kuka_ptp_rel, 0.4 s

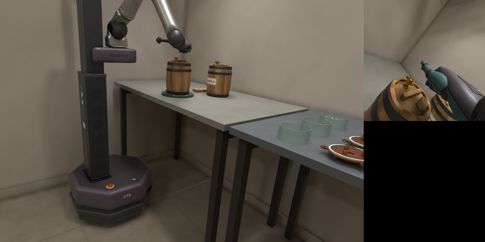R joints 71 43 -1 104 64 89 -150, 350 -258 1030, 47 40 -79, 60 50 62, 0, tips 61 97 79, 23 50 71, 5 50 73, -12 47 69, -29 46 62. Torso joints 748. Base. Camera -486 -1409 1073, 57 76 -29, 81 -58 6

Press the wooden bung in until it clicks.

PTP_REL {A1 0.06, A2 0.78, A3 0.04, A4 -0.10, A5 -0.02, A6 -0.29, A7 -0.61}
SET_thumb({thumb_x -4.6, thumb_y 1.3, thumb_z -1.2})
SET_index({index_x 0.2, index_y 0.3, index_z -5.9})
SET_middle({middle_x -0.1, middle_y 0.4, middle_z -6.3})
SET_ring({ring_x -0.2, ring_y 0.3, ring_z -5.3})
SET_little({little_x 0.1, little_y 0.1, little_z -2.4})
